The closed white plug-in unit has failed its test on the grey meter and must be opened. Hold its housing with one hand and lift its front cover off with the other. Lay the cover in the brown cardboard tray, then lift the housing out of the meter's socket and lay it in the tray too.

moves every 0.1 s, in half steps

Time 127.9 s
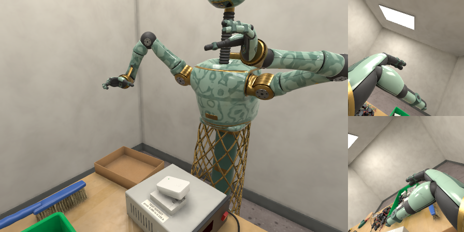C521 R447540444550505414414492449081t513490603i518589604m503590605e473498486 L523496364402502479482542589081t513510603i518411604m503411605e616513391

R503500500 L504500502
Lm500501500
Li498500500m500516499
Li496500500m500537488
L501500502i496500500m501548468
R502498503 Li497500500m502537463
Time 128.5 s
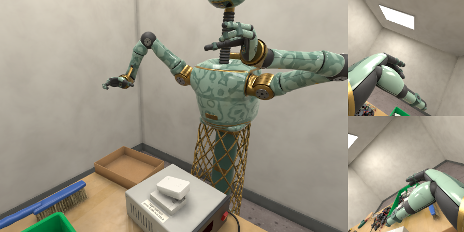C521 R447540444550505414414492449081t513490603i518589604m503590605e473498486 L523496364402503479482542589065t513510603i514411604m504454586e616513391

Lm501517472
hold
R503500500 Lm500502494
Rt500501500i500499500m500499500 Lt500499500m500500496
R509506488502498503500t500505501i500495501m500495500 L502514499500502497500t500496501i500504501
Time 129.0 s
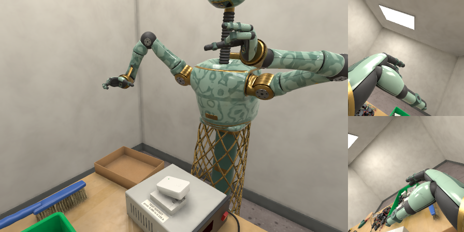C521 R447540444550505414414491449081t513490603i518588605m503589605e473498486 L523496364402503479483542589060t513510603i513411604m505464564e616513391

R522516469508496507500t500504501i500494501 L501536494502508493500t500494501
R535526446516496511500t500505501m500495500 L502558489506512488500t500494501i500506501
R544530429522494516500t500507501i500496501m500499500 L502578483507516482500t500492502i500508502m500500499
R550532420524490519500t500517502i500491502m500496501e534492429 L504588479507520480500t500480502i500520502m501500497
R553534418528490521500t500505501i500497501m500498500 L504592479510522477500t500499500i499500500m501500500
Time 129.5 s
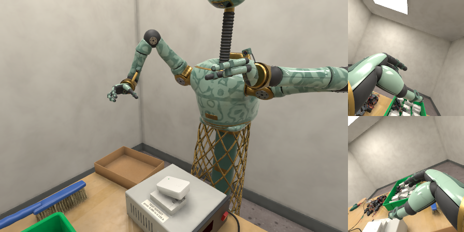C521 R458548426554527420419490442065t513503606i518578607m503583606e478496474 L523516360402518494502538592037t513495606i513427607m505463561e620521390

R552534419528490521500t500496499i500502499m500499500 L504590479509524476500t500504499
R550532420528490521500 L503588480509524476500m500500501
R548530421530490523500i500504499 L501586482509522476500i500496499
R546530421528490521500 L500584480508522474500
R546532421528490521500e556508458 L498584481510524473500
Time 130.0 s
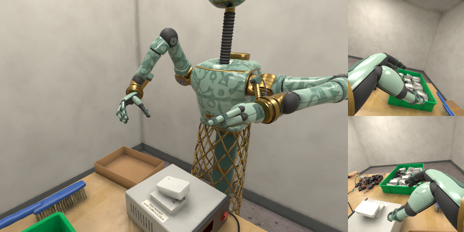C521 R472559403552559438428492431074t513496604i518583605m503583605e495495457 L523542354410540519531526592049t513503605i512418605m505463562e621525389

R546532421527490522500e539506476 L497586482510524473500
R547532420527490522500e524508482 L495588486509524476500
R549536418528490521500e514516479 L493590488509522476500
R549540418526490521500e501526474 L492592489509522476500
R550544420524490519500e478536474 L488592491508520477500
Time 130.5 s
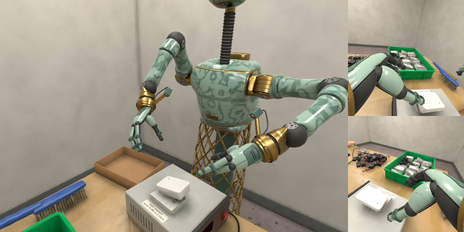C521 R486571381542583463437498423074t513496604i518583605m503583605e502498451 L522568349429556542555507584050t513503605i513418605m505463562e609527383

R546544431520492517500e462546473 L483584498506516481500
R538542441512494513500e443562478 L479572506503512488500
R529538458506498508500e446566481 L478556514502506493500
R516532478e474554479 L479538518
R511522492e495534484 L486522515
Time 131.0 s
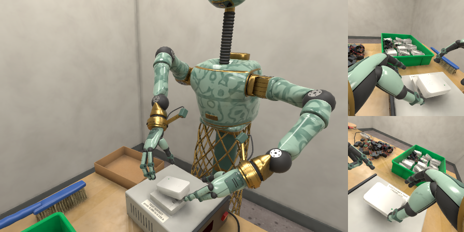C521 R494582368536589473439501420074t513496604i518583605m503583605e493511445 L517585351437560549561500579050t513503605i513418605m505463562e598534379

R508510501
R503504508 L501500504
L501498504
hold
hold
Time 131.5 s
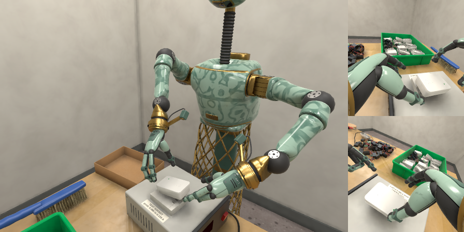C521 R495583367536589472439500420074t513496604i518583605m503583605e493513444 L517586351437560549561500579050t513503605i513418605m505463562e597535378

hold
hold
hold
L500496507
hold
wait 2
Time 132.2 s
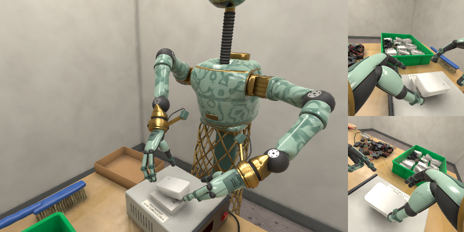C521 R495583367536589472439500420074t513496604i518583605m503583605e493513444 L517585352437560548561500579050t513503605i513418605m505463562e598535378

R508516511e490516497 L489510516
R516528511 L478522527
R513532508500502500500 L473526528
R511530504 L474524525
R512526503 L478520521
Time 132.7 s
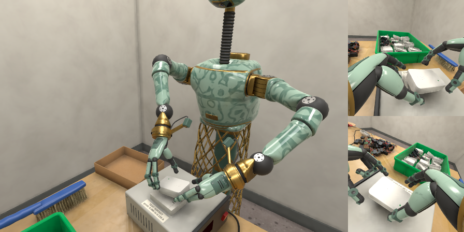C521 R497590367536589472439500421074t513496604i518583605m503583605e490518443 L510591357437561548561500579050t513503605i513418605m505463562e595539378

R512522503 L483516520
R510518503 L486512518
R508514504 L490510513
L494506509
L498502507
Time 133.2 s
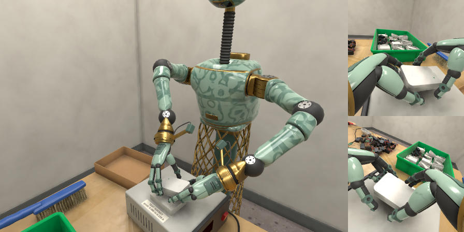C521 R499593366536589472439500421074t513496604i518583605m503583605e490522442 L507594360437560549561500579050t513503605i513418605m505463562e593542378

hold
Rt500505500i500496500m500496500 Lt500497500i500504500
R500502507t500506500m500495500 Lt500496500i500505500
Rt500506500i500496500
Rt500506500i500496500m500495500 Lt500497500i500504500
Rt500506500i500496500m500495500 Lt500497500i500504500
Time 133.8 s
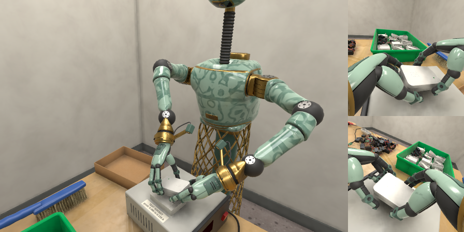C521 R499593366536589472439500421063t513503604i518578606m504578605e491522442 L507594360437560549561500579043t513499605i513424605m505463562e592542378

Rt500506500i500496500m500495500 Lt500497500i500504500
Rt500505500i500496500m500495500 Lt500497500i500504500
Rt500505500i500496500m500495500 Lt500497500i500504500
Rt500499500i500496500m500500499 Li500505500
Rt500501500i500501500m500499500 Lt500497500i500504500
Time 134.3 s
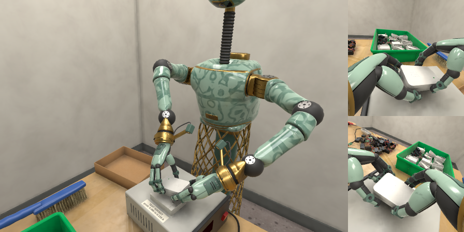C521 R499593366536589472439500421054t513506604i518572606m504573605e491522442 L507594359437560548561500579035t513495605i513430605m505463562e592542378

Rt501520498i500489500m500494499 Li500505500
Rt503539490i499478497m500487498 Lt500497500i500499500
Rt505549481i499468492m500482496 Lt500497500i500499500
Lt500497500
Rt505548480i500466491m500480495 Lt500497500
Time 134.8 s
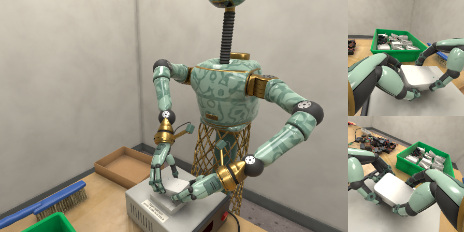C521 R499593366536589472439500421049t512510604i517571606m503572605e491522442 L507594360437560548561500579032t513491605i513429605m505463562e592542378

Lt500496500
Rm501480495 Lt500500499
Lt501482497i502519497m500500499
Lt503465490i504536490m500500497
Lt505453481i506546480
Li506544481m500500497
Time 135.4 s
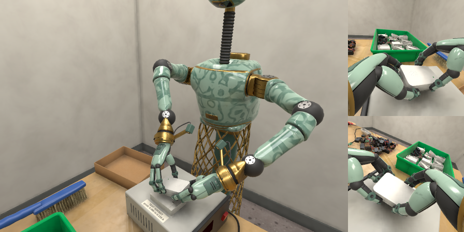C521 R499593366536589472439500421049t512510605i520571606m504572605e491522442 L507594359437560548561500579028t513488604i513433605m505463560e592542378

Lt505452478i507546478m500500497
hold
Lm500500497
Rt506547480
R502500509
R502498509 L500504503t505454479m500500498
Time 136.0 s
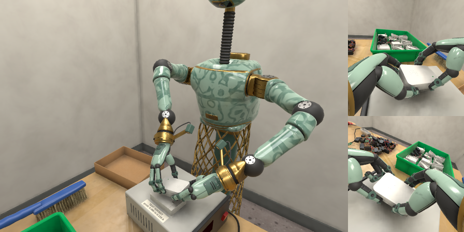C521 R499593365536589472438500421049t513510605i520571606m504572605e491522442 L507594360437560549561500579027t513486604i512431605m505463556e593542378

R500494510 L500508503
R501492512 L501510502
R500492510 Li507548478m500499498
R499490508 L500510503
R499488508
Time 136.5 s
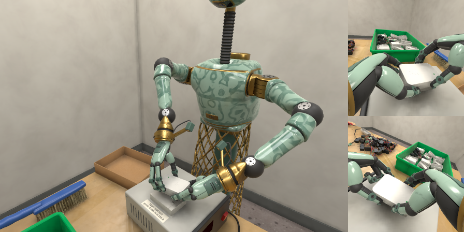C521 R499592366536589472439500421049t513510605i520571606m504572605e491521442 L507595360437560549561500579028t515487604i514431605m505462553e592543378

R498488511
R497488510
R499492508
R499496506t507548479
R499496506
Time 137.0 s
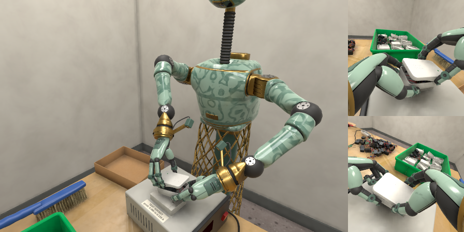C521 R499589367536589472439500421049t514510605i520571606m504572605e491519442 L507595360437560549561500579028t515486604i513431605m505462553e592543378

R499492506
R499490506 L500506503
R498488507 L500504503
R496484508 L500500503
R496484508e499490506 L500498503
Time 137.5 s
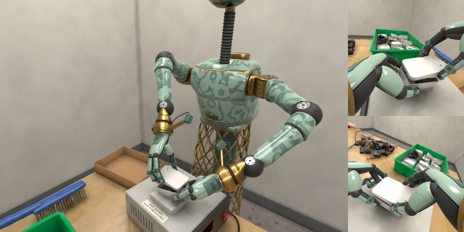C521 R498585367536589472439500421048t516510605i520571606m504572605e493515443 L507595360437560549561500579028t514486604i512431605m505462553e592543378

R500490507 L501498502
R500496507498500501500t503547480
hold
hold
Lt503455480i507549478
